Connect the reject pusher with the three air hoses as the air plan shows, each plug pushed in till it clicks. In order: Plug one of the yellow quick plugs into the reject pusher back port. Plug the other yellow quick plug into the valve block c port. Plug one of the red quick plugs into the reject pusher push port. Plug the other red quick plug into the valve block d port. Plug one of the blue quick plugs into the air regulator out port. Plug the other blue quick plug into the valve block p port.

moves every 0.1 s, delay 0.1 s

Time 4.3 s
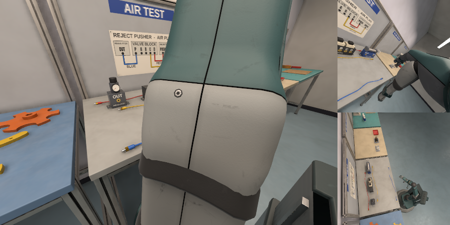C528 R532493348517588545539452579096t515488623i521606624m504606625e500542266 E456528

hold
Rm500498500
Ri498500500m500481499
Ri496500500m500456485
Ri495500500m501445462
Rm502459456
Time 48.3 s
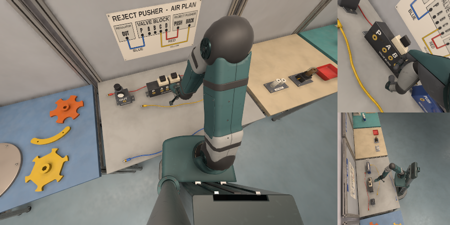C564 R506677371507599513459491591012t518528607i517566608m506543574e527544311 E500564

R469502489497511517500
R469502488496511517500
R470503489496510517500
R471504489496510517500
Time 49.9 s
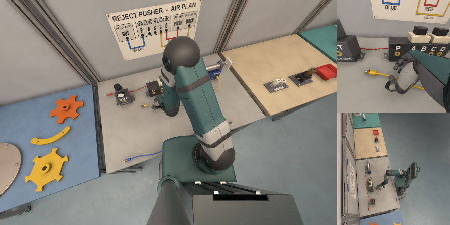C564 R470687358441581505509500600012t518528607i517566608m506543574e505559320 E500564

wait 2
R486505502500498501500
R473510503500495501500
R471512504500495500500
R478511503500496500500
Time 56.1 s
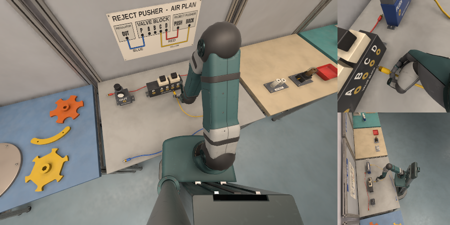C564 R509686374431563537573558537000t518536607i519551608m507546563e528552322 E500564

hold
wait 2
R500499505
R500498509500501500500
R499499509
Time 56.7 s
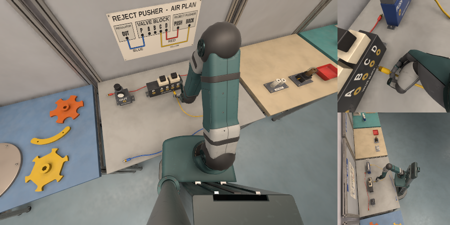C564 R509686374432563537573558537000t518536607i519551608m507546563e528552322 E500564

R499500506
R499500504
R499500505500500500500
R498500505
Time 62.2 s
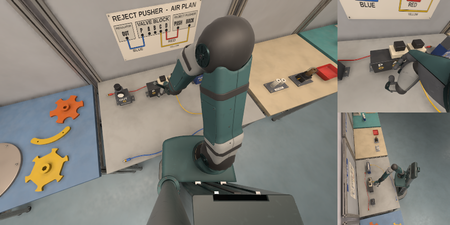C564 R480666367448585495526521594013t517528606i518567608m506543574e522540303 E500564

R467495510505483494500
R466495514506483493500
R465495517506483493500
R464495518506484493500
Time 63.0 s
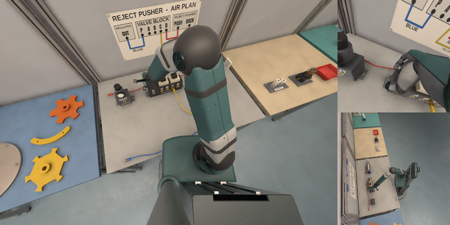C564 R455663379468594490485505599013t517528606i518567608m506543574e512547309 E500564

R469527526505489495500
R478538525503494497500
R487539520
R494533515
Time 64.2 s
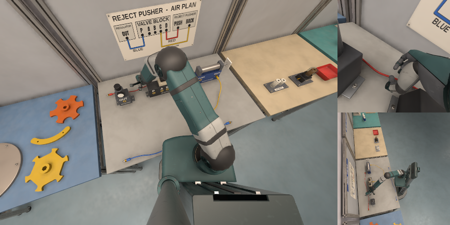C564 R441685395477597493469500595013t517528606i518567608m506543574e499568324 E500564

R488510497500500502500
R477520494499499503500
R477524494
R485519497
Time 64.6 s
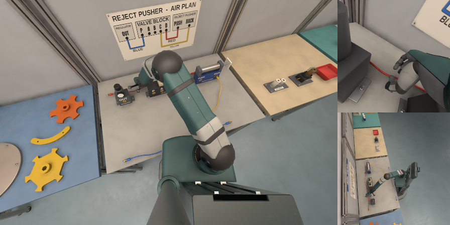C564 R435690393475597492469500595013t517528606i518567608m506543574e496572325 E500564

R494514498500500501500
R498511499
R500507499
R500502500
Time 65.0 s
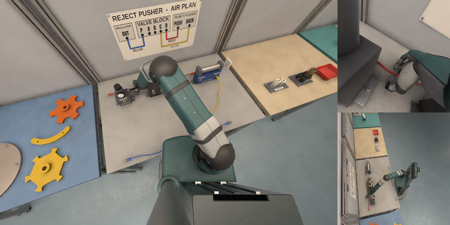C564 R432696392475596492469500595013t517528606i518567608m506543574e493578326 E500564

hold
hold
Rt500505500i500495500
hold
Ri500495500
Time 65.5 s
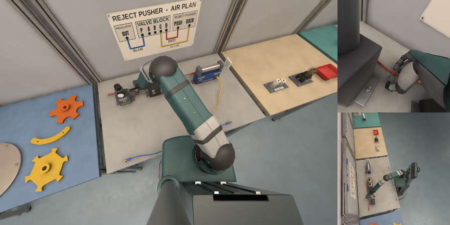C564 R432696392474596492469500595009t518530606i518564608m506543574e493578327 E500564

Ri501495500
Rt500501500i501495500
Rt500501500i501495500
Rt500503500i500495500
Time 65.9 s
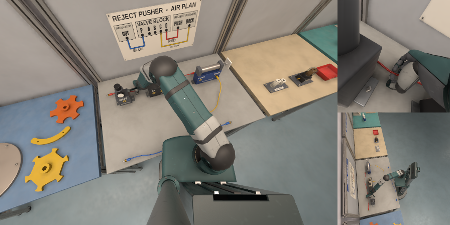C564 R432696392474596492469500595003t518533606i519558608m506543574e493578327 E500564

Rt500503500i500495500
Rt500504500i500495500
Ri501495499
Rt500503500i501495499
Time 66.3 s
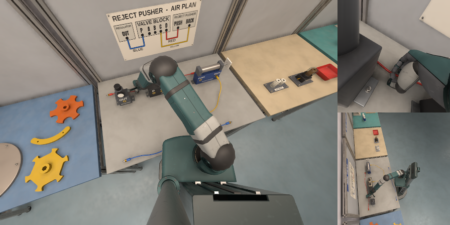C564 R432696393474596492469500595000t518536607i519553609m506543574e493578327 E500564

Rt500504500i501495498
Rt500502498
Rt501509495i502490494m500500498
Rt502515491i503485489m500500497
Rt502518489i504483487m500500497
Rm500500497
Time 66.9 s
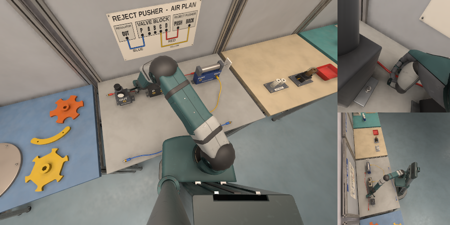C564 R432696392474596492469500595000t518536607i519551609m506543572e493578327 E500564

Rm500500497
Rm500500497
Rm500500497
Rm500500497
R502497502m500500497
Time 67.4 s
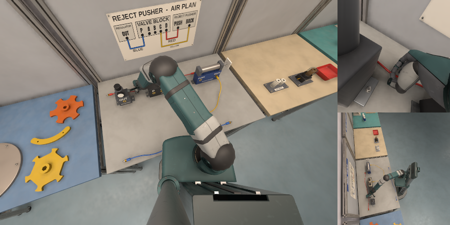C564 R432696392474596492469500595000t518537607i519551608m507544568e493578327 E500564

R506491507501500499500m500500497
R512487515501500498500t502516490i504485488
R518487523502501497500t501512493i502488492m500501498
R521492529502501496500t501509495i502491494m500501498
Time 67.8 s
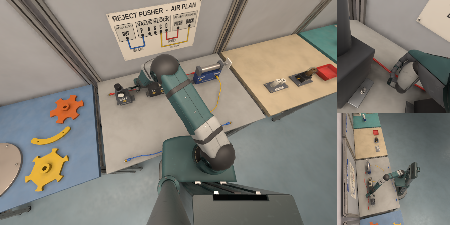C564 R435693395476597493469499595000t518537607i519551608m507544564e495576327 E500564

R522496533502501496500
R522499534502500496500m500501499
R522500533502500495500
R523501533501500495500
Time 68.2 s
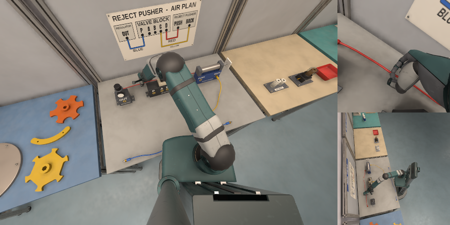C564 R443691408481598495469499595000t518536607i519551609m507545562e499578331 E500564

R523501533501500496500t501510495
R524501532502500496500t501509495
R527501529502500496500
R530503523502500495500t501511494i502490493m500500501
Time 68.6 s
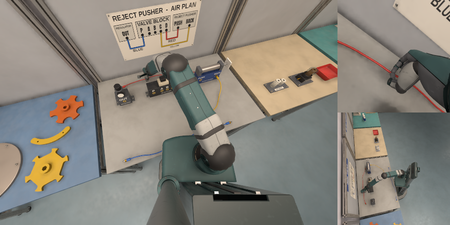C564 R453691421487599497469499595000t518536607i519551609m507545562e503584336 E500564

R533505517501500495500t501510494
R530508513501500496500t501511494
R520510510501500497500t501510494
R511508508t500509495i501492494
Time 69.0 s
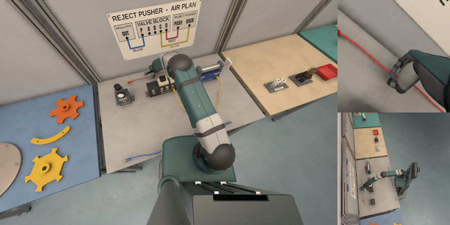C564 R465693429493600498469500595000t518536607i520551609m507545563e508587340 E500564

Rt500502498i500501497m500499505
Rt499496500i498510499m500498510
Rt499492501i498512499m500499508
R501500500i497511500m500500506
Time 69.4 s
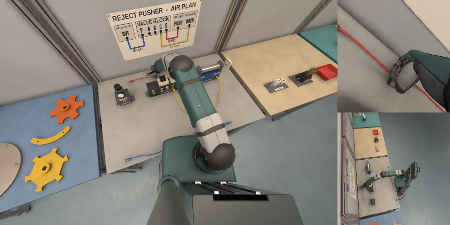C564 R467696431495600499469500595000t518537606i520554607m507544568e509589341 E500564

Rt500496500i499505500
hold
hold
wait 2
R499488499t500499500i500501500
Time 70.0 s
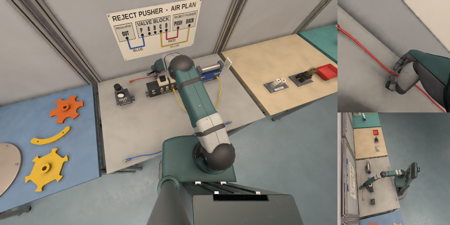C564 R468696431495600499469500595010t518529607i518565607m507544574e509589341 E500564

R497476497500501501500
R489466490500505505500
R480465481499508510500
R472465476499510513500
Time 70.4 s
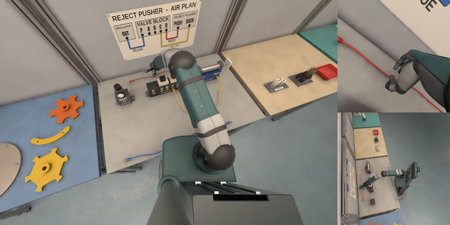C564 R465686428490599499473498596011t518529607i518565607m507544574e509582338 E500564

R470467474498510514500
R470470473497510514500
R469473474497510515500
R468481477496510515500
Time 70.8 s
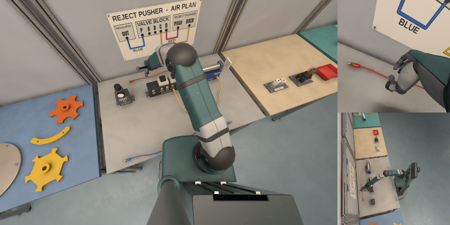C564 R452672418470595499488497599011t518529607i518565607m507544574e507570330 E500564

R468494483496509514500
R474517495497507510500
R482536507499504506500
R490541512
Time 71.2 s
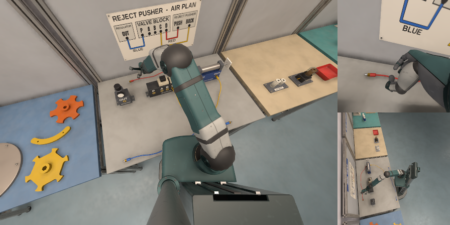C564 R440673413454589500500500600011t518529607i518565607m507544574e503568327 E500564

R494534512
R497522508500500500500
R499515506
R500508504
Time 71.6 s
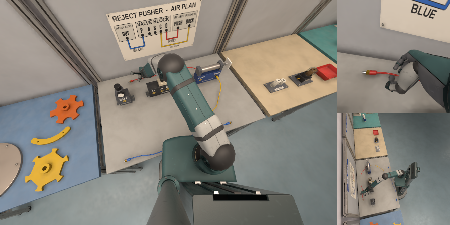C564 R438686417454589500500500600011t518529607i518565607m507544574e499581333 E500564

hold
hold
hold
hold
R484506501500498500500
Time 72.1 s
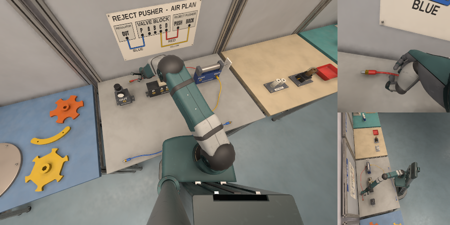C564 R438687418454589500501500600011t518529607i518565607m507544574e499583333 E500564

R470513502500496500500
R470518502500496499500
R482517501500497499500
R492513500
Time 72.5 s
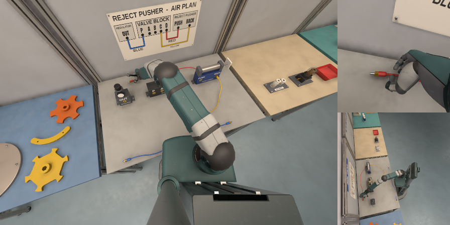C564 R428692419455589498496500600011t518529607i518565607m507544574e495590334 E500564

R497510499
R499506500
hold
R501501500
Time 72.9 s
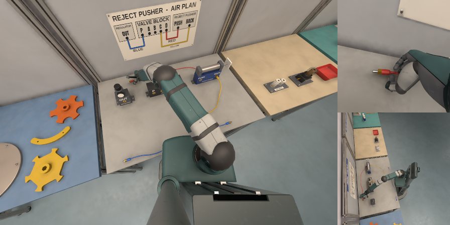C564 R427696419455589498495500600011t518529606i518565607m507544574e494595335 E500564

hold
Rt499505500i500495500
hold
Ri500495500
Rt500502500i501495500
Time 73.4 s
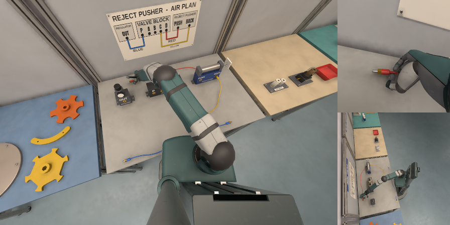C564 R427696419455589498495500600006t518532606i518561608m507544574e493595335 E500564

Ri501495500
Rt500502500i501495500
Rt499503500i500495500
Ri500495500
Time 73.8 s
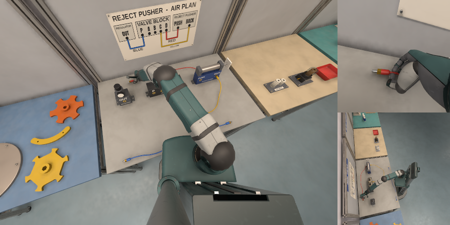C564 R427696419455589498495500600000t518535606i519556608m507544574e494595335 E500564

Rt500503500i501495500
Rt500504500i501495499
Rt500501500i501497499
Rt500506497i501493496m500500499
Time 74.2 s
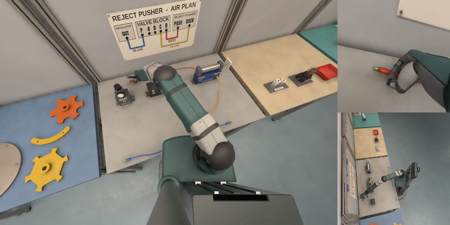C564 R427696419454589498495500600000t518536607i519553609m507544574e493595335 E500564

Rt501513492i502487491m500500497
Rt501518489i503483488
Rt501518489m500500497
Rm500500497
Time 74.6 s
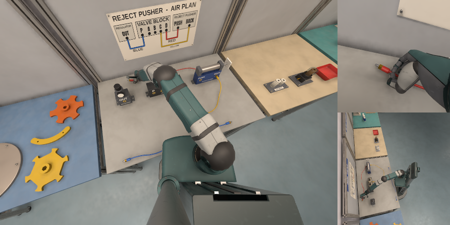C564 R427696418455589498495500600000t518536606i520551608m507544571e494595335 E500564

Rm500500497
Rm500500497
Rm500500497
Rm500500497
R500497500m500500497
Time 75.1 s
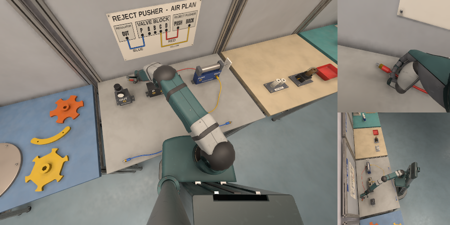C564 R427696418455589498495500600000t518537606i519551608m507544567e494595335 E500564

R500493500m500500497
R500488500t501516491i503486490m500501498
R500483500t501512494i502489493m500501498
R499473499501500501500t500508496i501492496
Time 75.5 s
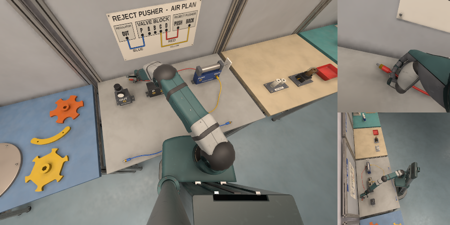C564 R427694418455589498495500600000t518537606i519551608m507544563e494593334 E500564

R498463497502500501500
R497453496502499502500t500509495i500492494
R496447495503499502500i497493495
R495444495504499502500t499510495
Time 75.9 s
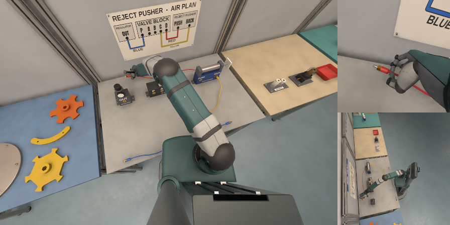C564 R426680418453588499495498600000t520536607i524551608m507545562e495583331 E500564

R495443494504499503500
R494443494504499503500
R492443493504498503500
R489444492504498503500
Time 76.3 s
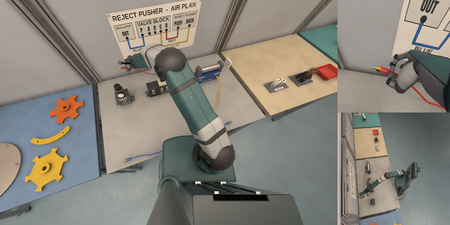C564 R424656416449586504494492599000t520536607i525550608m507545562e499568324 E500564

R487445492504498503500
R485445492504497503500
R485446491504497503500
R484445491504497503500
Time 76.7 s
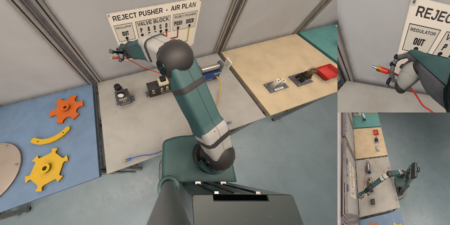C564 R419634413446584507491486599000t520536607i525550608m507545562e501559317 E500564

R484445491504497503500
R485445491504497503500
R485445491504497504500
R485446491503498504500
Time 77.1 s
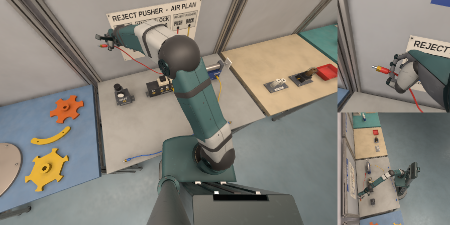C564 R413611409442581510488479597000t520536607i525550608m507545562e503552311 E500564

R485446491503497504500
R485446491504497503500
R485445491504497503500
R485445491504497504500
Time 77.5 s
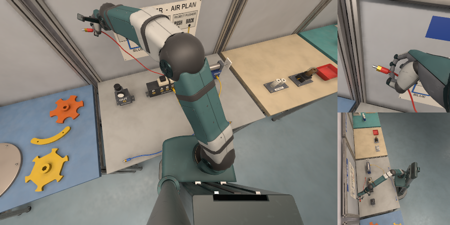C564 R407592406438578512486474596000t520536607i525550608m507545562e504549307 E500564

R485446491504497504500
R485446491504497504500t499511494m500500501
R485446489503497504500t499513493i496491494
R490448483502497503500t499514492i496490493
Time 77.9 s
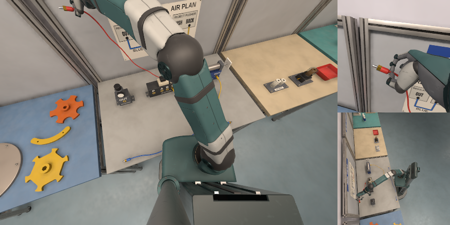C564 R400566403434574514483468593000t520536607i525550608m507545562e503549306 E500564

R497452475501497501500t500516491i498488491
R507462463499497499500t501517490i501485489
R515473454497496497500t502518488i503484487
R520481450495496495500
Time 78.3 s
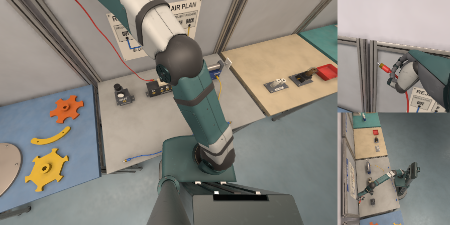C564 R399548393432572512480466592000t518537607i520551608m507545563e503547302 E500564

R522484450495496494500
R525486452494497494500t502518489i504484488
R531487455494498493500
R538488460494499493500
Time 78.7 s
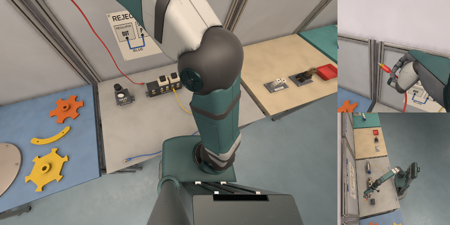C564 R408541373437577504474474593000t518537607i519551608m507545563e514537289 E500564

R543490465494500493500
R547492469494501493500
R547492471494502493500
R544493474495502494500
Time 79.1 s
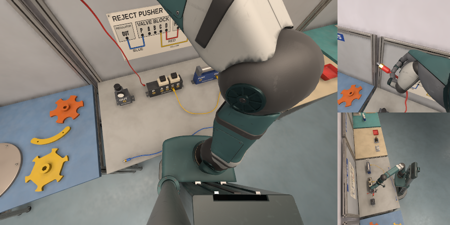C564 R425537358443582498472483595000t518537607i519551608m507545563e527531277 E500564

R539494478495502495500
R531496482496501496500
R525496486497501496500
R517497491
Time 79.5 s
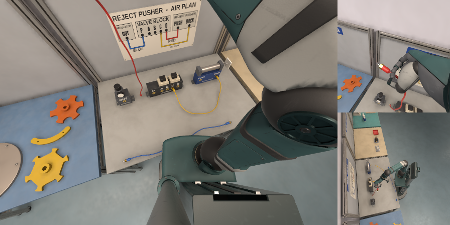C564 R441534348448585494474491596000t518537607i519551608m507545563e537530268 E500564

R510498495
R505500498499500499500t502515491i503486490m500500499
R502500500t501511494i502490494
Rt501509494i502491494
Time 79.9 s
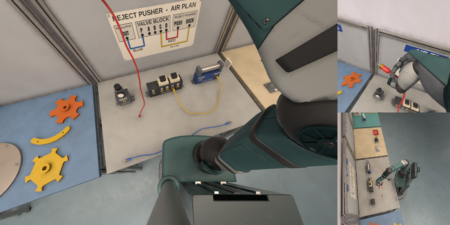C564 R446534345450587493475493596000t518537607i519552608m507545563e540529265 E500564

Rt501509495
hold
hold
hold
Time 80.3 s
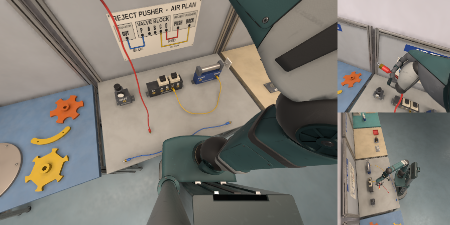C564 R446534345451587493475493597000t518536607i519551609m507545562e540529266 E500564

hold
hold
hold
hold
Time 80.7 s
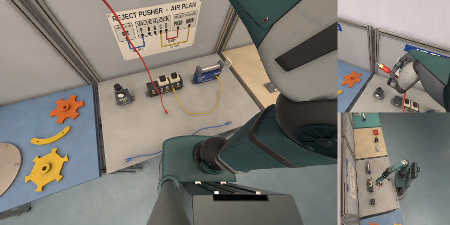C564 R446534345451587493475493596000t518536607i519551609m507545562e540529266 E500564

hold
hold
hold
hold
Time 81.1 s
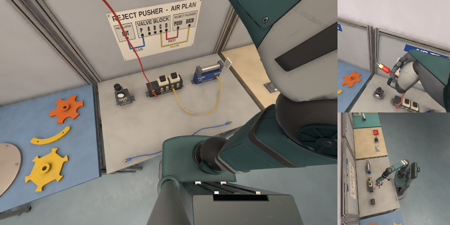C564 R446534345451587493475493596000t518536607i519551609m507545562e540529266 E500564

hold
hold
hold
hold
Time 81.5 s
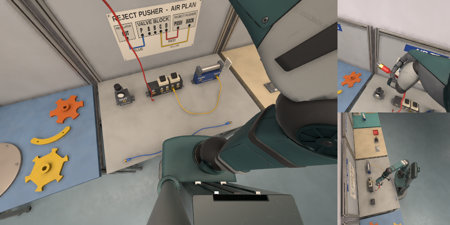C564 R446534345451587493475493596000t518536607i519551609m507545562e540529266 E500564

hold
hold
hold
hold
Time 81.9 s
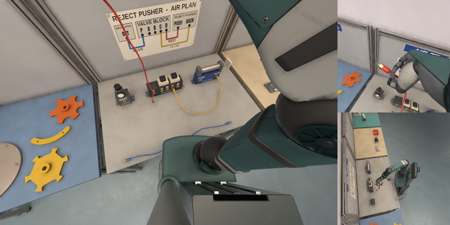C564 R446534345451587493475493596000t518536607i519551609m507545562e540529266 E500564

hold
hold
R499498491499499499500
R497496481497497498500
